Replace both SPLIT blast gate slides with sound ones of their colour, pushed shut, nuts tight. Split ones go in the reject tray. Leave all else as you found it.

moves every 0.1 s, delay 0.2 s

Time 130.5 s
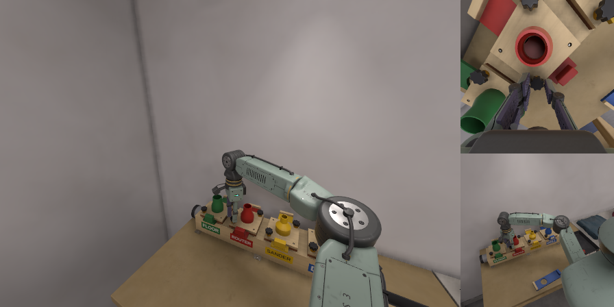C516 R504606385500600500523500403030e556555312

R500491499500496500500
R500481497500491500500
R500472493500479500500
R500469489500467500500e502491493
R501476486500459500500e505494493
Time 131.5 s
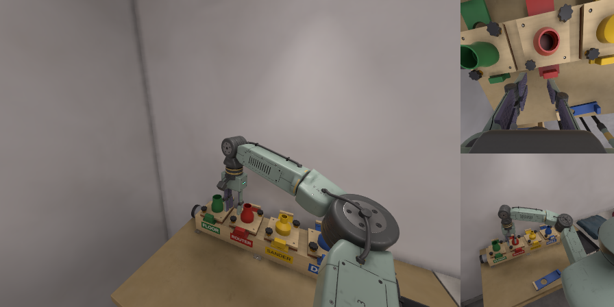C516 R504591378500600500584500446037e558551309

R500500483500452500500e510510497
R500501483500453500500e510512497
R500502484500453500500e509507495
R501504484500453500500e509499492
R501509485500454499500e509503493
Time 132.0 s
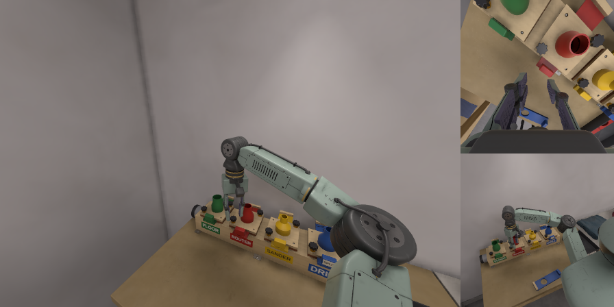C516 R504590368500600500594500535037e565557306

R500516485499457499500e510505493
R500530489499467500500e510507493
R500539493500480500500e511511494
R500539497500491501500e509517498
R500531499
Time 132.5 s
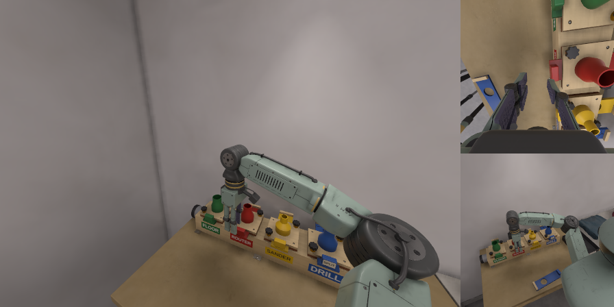C516 R504597362500600500552500585037e569558303

R500518500
R500506500500500500500
hold
hold
R501500502
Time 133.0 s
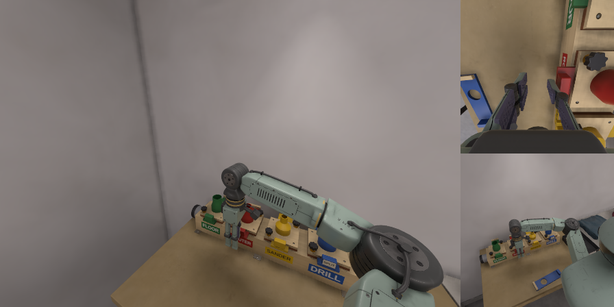C516 R504610361500600500545500589037e572564302

R502500503500500499500
R503500505
R503500507
R504500509
R504500508
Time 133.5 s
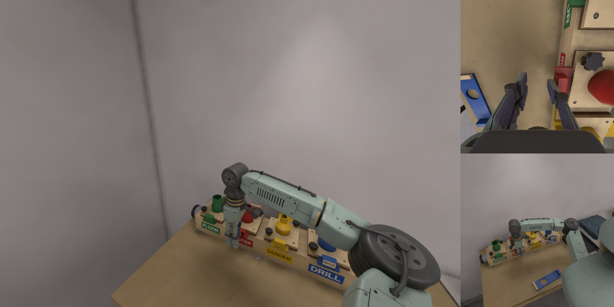C516 R505610362500600500545500589037e571564303

R504500507
R503500505
R501500503
hold
hold
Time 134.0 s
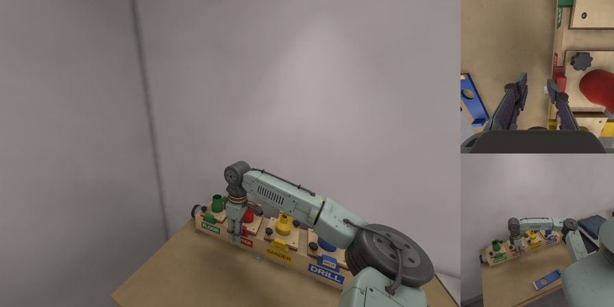C516 R507610366500600500545500589037e570565304

hold
R499498498
R498493497
R498482496e498489498
R499471497e496483497
R499462498e494481498
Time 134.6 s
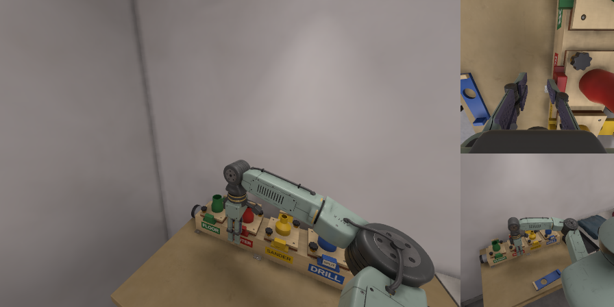C516 R506609365500600500545500589037e570564304

R499460499e492481499
R499465500e492483500
R500474500e494487499
R500485500
hold
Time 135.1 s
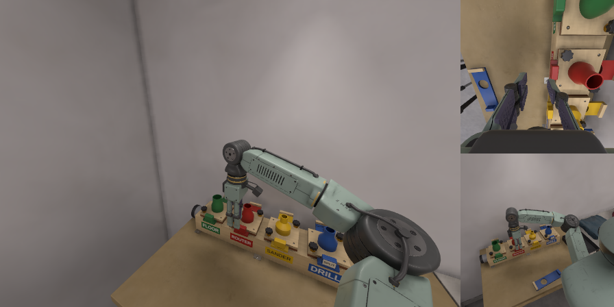C516 R506591364500600500545500589037e567555303

hold
hold
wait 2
B499496500
B496488500
B493479501
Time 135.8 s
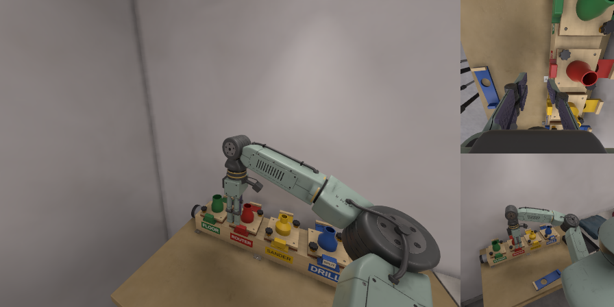C516 R506588364500600500545500589037e566553303

B490471501
B489466501
B487462501
B487461501
B487461501
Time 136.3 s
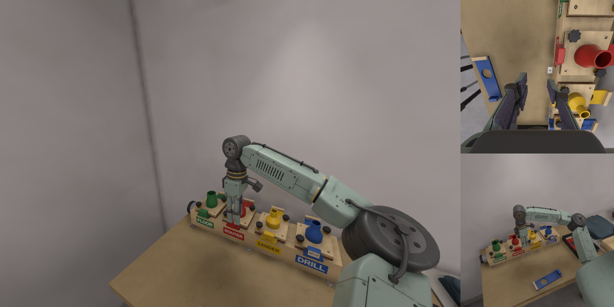C516 R506588364501600500545500589037e565553304

B489464501
B490470501
B492477501
B495485501
hold
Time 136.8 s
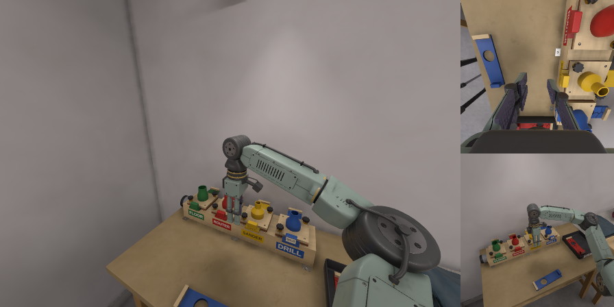C516 R506588364500600500545500589037e565553304

hold
hold
hold
hold
hold
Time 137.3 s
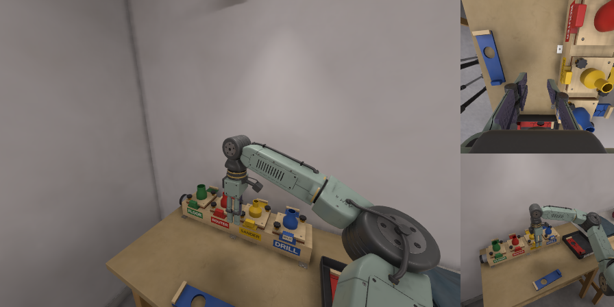C516 R506588364500600500545500589037e566553303

hold
R505498502500508500500
R512496504500519500500
R521496506500532500500e506492489
R527497508500542500500e507489486
R531497510500547500500e506488486
